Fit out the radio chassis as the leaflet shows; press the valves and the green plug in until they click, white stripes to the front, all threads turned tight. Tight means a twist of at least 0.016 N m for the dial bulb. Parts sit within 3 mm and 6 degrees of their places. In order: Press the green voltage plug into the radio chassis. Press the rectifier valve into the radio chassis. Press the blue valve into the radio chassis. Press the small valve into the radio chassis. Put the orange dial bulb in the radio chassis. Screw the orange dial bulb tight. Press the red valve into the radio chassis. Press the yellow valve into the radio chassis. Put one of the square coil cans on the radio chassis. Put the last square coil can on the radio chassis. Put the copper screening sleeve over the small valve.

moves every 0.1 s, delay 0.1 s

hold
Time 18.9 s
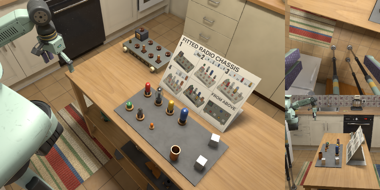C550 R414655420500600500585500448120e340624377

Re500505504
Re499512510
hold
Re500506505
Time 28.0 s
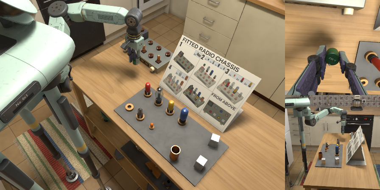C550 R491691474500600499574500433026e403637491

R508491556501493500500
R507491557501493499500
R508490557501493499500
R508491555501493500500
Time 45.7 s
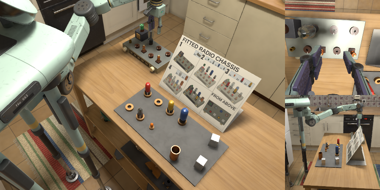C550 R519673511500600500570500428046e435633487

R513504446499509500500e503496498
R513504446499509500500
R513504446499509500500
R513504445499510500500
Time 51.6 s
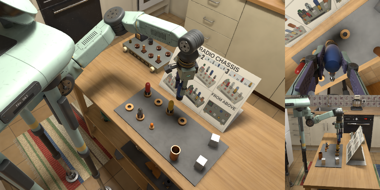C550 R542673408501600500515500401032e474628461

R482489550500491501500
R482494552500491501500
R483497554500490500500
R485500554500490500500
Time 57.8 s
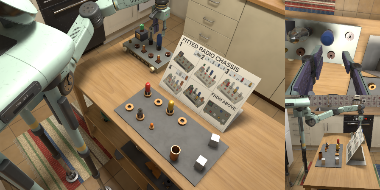C550 R524676511500600501577500436039e439635486

R486509444499491501500e478494504
R486509444499490501500
R486509444499490500500
R487508444498491500500
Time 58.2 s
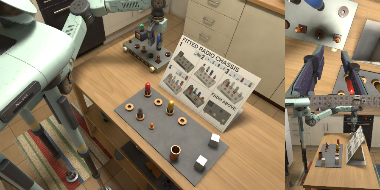C550 R519679487500600501585501447036e430633488

R486508445498491500500
R487509443499490500500
R486509444499490501500
R487508444499491501500
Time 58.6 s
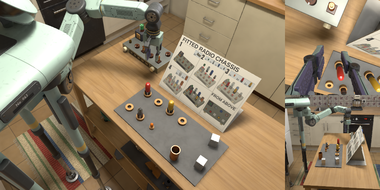C550 R513683464501600501591500459036e426631488

R487508445499491500500e510501498
R486509444499491500500e516508499
R486509445499491500500e518504497
R487509445499491500500e522498493
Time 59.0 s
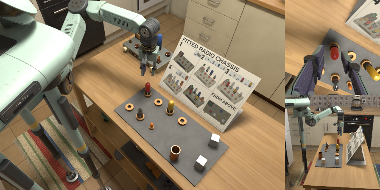C550 R508686440500600501596500472036e431630487

R487509443499490500500e529506493
R486508443499490500500e533506491
R487508447499491500500
R489508454499492500500e529497486
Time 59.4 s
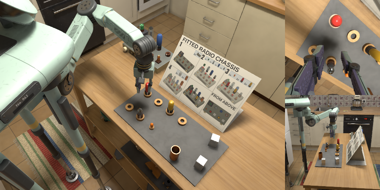C550 R502690416500600501599500486036e442631484

R491509461499494501500e530510489
R494509474499496501500e523513493
R497509487499498500500e512510497
R499506495
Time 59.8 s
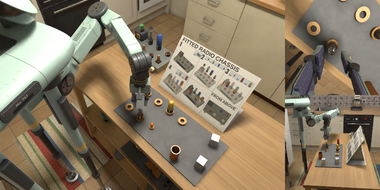C550 R498694400500600501600500495036e454632479

hold
R500500500
hold
R500501500
R500505500500499500500
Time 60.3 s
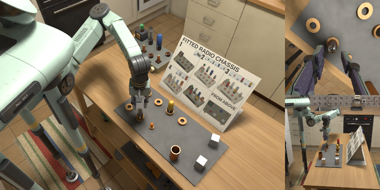C550 R498695399500600500600500495036e455633479

R500511499500498500500
R500519499
R500525500
R500524501
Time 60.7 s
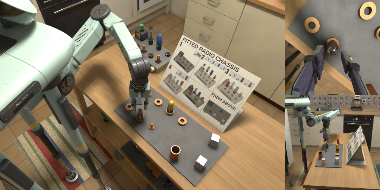C550 R498700399500600500600500497036e456635479

R500519500
R500513500
R500508500
R500504500
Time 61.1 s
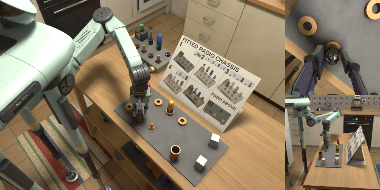C550 R498708399500600500600500497036e457639479

hold
hold
R500500500500500500476
hold
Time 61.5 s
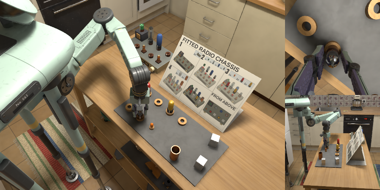C550 R498709399500600500600500497036e457639479

hold
hold
hold
hold
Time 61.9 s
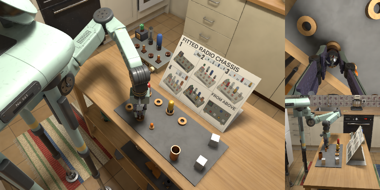C550 R498709399500600500600500497023e457639479

hold
hold
hold
hold
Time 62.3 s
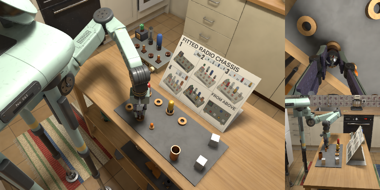C550 R498709399500600500600500497022e457639479

R500493500
R500484500
R501473503
R503464508500502500500
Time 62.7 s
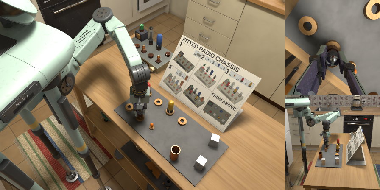C550 R498706399500600500600500497022e457638479

R508459519500504500500
R512461530500506501500
R516469540500508501500
R519475547501510500500
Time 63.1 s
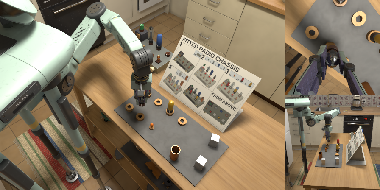C550 R501690406500600499600500492022e450633481

R520484550501511500500
R521489552501512500500
R521495553501512500500
R521498554501512500500
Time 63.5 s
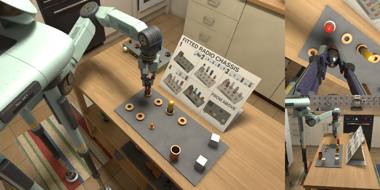C550 R509682426500600499597500477022e442636486

R521501554501511500500e489498503
R522502553501511500500e490495502
R522503552501511499500e495501502
R522504553501512499500
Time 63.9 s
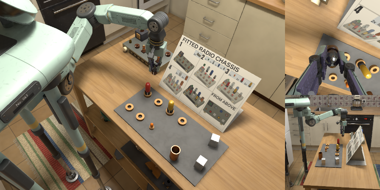C550 R517682449499600499592500461022e438637487

R521505553501512500500
R521505553501511500500
R521506553501511499500
R522506553501512499500
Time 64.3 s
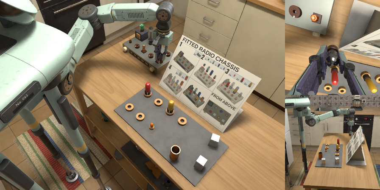C550 R526683471499600499584500446022e439640488

R522505553501512499500
R521505551501511499500
R520509548501510499500
R517513541502509500500
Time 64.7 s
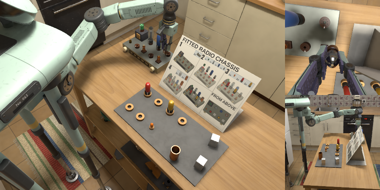C550 R534685493500600498574499433022e447643486

R512516528502506500500
R506517515502503499500
R502515505
R501511501
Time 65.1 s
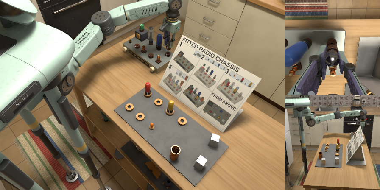C550 R539691505500600499568500426022e453645483

hold
R500502500
hold
hold
hold
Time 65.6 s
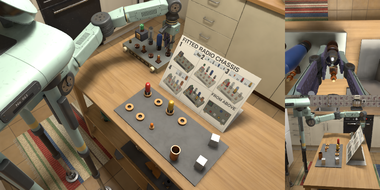C550 R539694506501600500568500426022e453647484

R500502500
R500504500
R499506500
R500507500
R500507500
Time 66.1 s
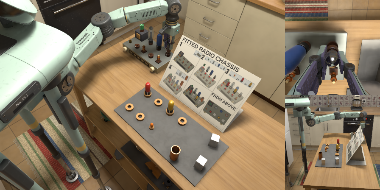C550 R539695505500600500568500426022e452648484

R500508499
R500509500
R500511500
R500513500
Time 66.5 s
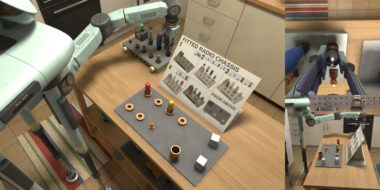C550 R539697505501600501568500426022e452649484

R500514500
R500514500
hold
R500506500
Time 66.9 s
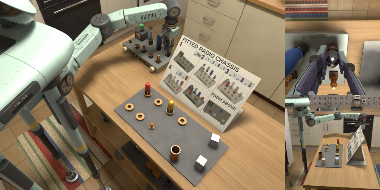C550 R539699505501600501568500426022e452650485

R500502500
R500500500
R500497500
hold
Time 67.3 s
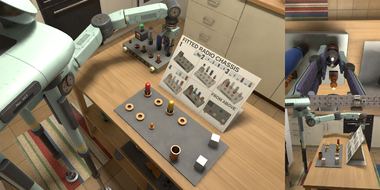C550 R539699505501600500568500426022e452650484

hold
R500497499500500500511
hold
hold
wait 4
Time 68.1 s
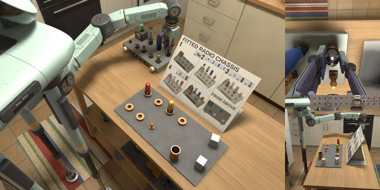C550 R540698505501600500568500426028e452649484

R499501501
hold
hold
hold
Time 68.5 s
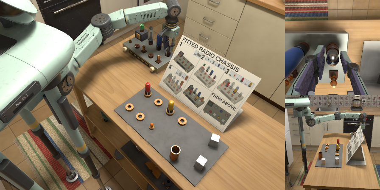C550 R539698505500600500568500426033e452649484

R500494500
R500485500
R500474499
R499468497500498500494
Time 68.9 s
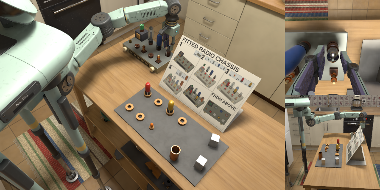C550 R539694505500600500568500426033e452648484

R493473487500494500500
R486482475500490500500
R479494463500486501500
R476500455500482501500
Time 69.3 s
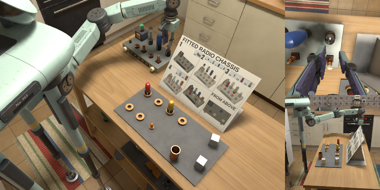C550 R535684498501600501575500434027e449642484

R475504451499480500500
R476504451499480500500
R478505450499481501500
R481505450499481501500
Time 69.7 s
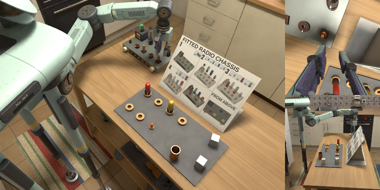C550 R526686478501600501590500457027e438641488

R482505449498481500500
R483505449499480500500e498498500
R484505448499480500500
R486505449499481501500
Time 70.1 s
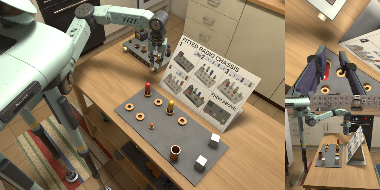C550 R518688457501600501599500484027e435639489

R488504447499481501500
R490504448499481500500
R491505447499480500500
R492505448499481500500
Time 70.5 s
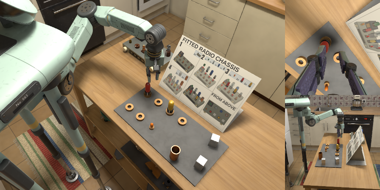C550 R514689435500600501599500512027e439635487

R493505446499481500500
R495505447499481500500e529491483
R497505445499480500500e537504482
R499506445499480500500e539505479
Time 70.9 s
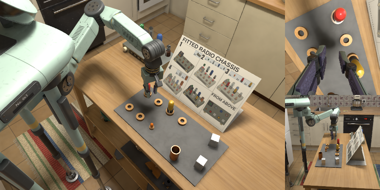C550 R511692412500600501592500539027e449630481

R500510446499481500500e538499474
R501514450499482500500e534495472
R501519460500486500500e529499476
R501522471500490500500
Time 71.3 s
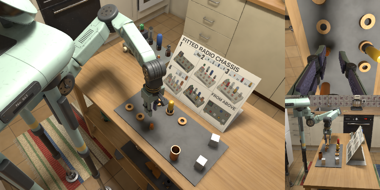C550 R511696390500600500578500562027e466630470

R501520483499494499500
R501514494
R501507499
hold
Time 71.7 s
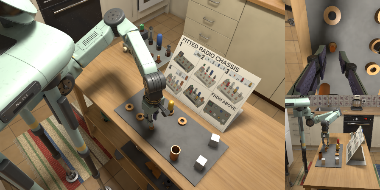C550 R512704384500600500574500568027e472632465

R500500500500500500500
hold
R500501500
R500506500
R501513500
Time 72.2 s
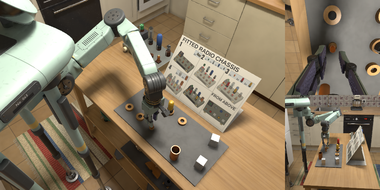C550 R512704384500600500574500568027e472632465

R501519500
R500521499
R499516500
R500510500
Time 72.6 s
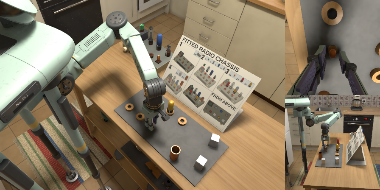C550 R512712384500600500574500568027e474636465

hold
hold
hold
R500500500500500500485
hold
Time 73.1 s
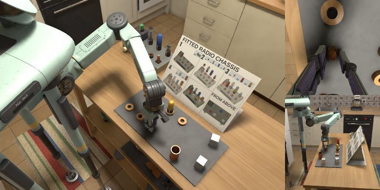C550 R512714384500600500574500568027e474637465

hold
hold
hold
hold
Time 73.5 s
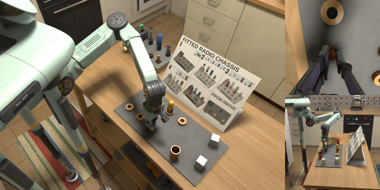C550 R512714384500600500574500568014e474637465

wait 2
R500493500
R499484501500499500500
R499472505500496500500
R498464511500492500500
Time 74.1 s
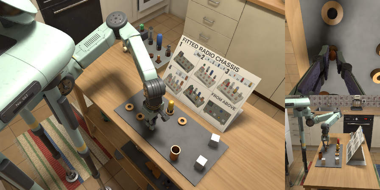C550 R512711384500600500573500568014e474635465

R496461524500483500500e478495518
R493464536500473501500e469499526
R492471547500466501500e460494528
R490479552500462500500e458502529
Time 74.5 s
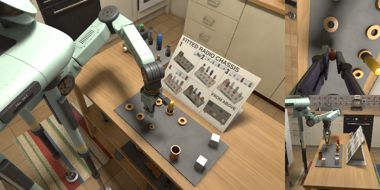C550 R510695394500600500555500584014e464632472

R489485555500459500500e455506529
R489490556500459501500
R490493556501459501500
R490496556501459501500
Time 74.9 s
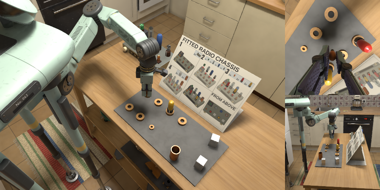C550 R506688416500600499501501600014e444631483

R489498558501457501500
R489500558500458500500
R489500556500459500500e461509509
R490501555501459500500e467516509
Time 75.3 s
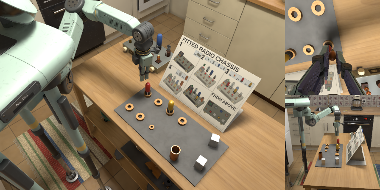C550 R501687440500600499443501582014e424628487

R490502556501459501500e470507504
R489502556501458501500e470498500
R489502557501458500500
R490502557501458500500
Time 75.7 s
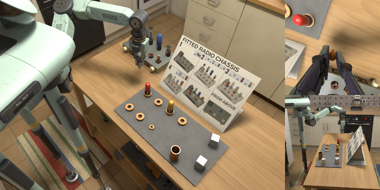C550 R496687463500600499406500535014e410632490

R490502556500459500500
R489501556501458500500
R489502555501459500500
R490502556501459500500
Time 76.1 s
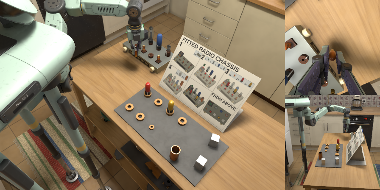C550 R491688488500600499404500474014e401629488

R490502556501459500500
R490501557501459500500
R490501556501459500500
R490502555501459500500
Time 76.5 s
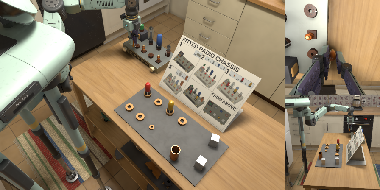C550 R486689511500600499436499423014e399628487

R491506551501462500500
R493509544501468500500e511510505
R495514530501478500500
R498517515501488500500
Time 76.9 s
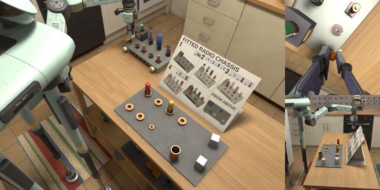C550 R482691533500600499485499401014e403630489

R500515505
R501510501
R501505500
hold
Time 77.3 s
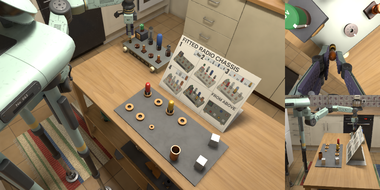C550 R481697537500600500496500400014e404633490

hold
hold
R499503499
R499505499
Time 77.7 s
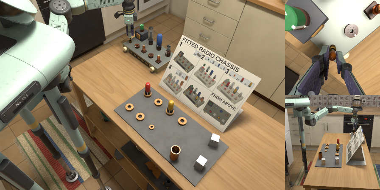C550 R482697537500600500496500400014e404634490

R499507499
R500507500
R500507500
R500506500
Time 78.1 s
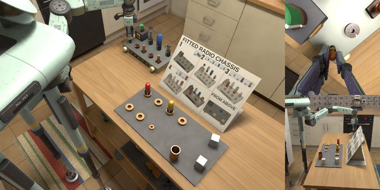C550 R481700537500600500496500400014e404635490

R500505499
R500503500
hold
hold
R500501500500521500500
